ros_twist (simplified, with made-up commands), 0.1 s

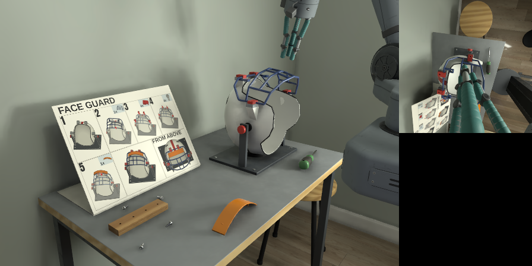R 529 -349 368, 26 -15 -95, -63 -78 -5, 21. Camera -15 760 472, 62 -72 -31, -76 -65 0

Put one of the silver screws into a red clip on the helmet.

twist: {linear: {x: 0.039, y: 0.265, z: 0.034}, angular: {x: -0.23, y: -0.06, z: 0.92}}
gripper: {position: 0.021}
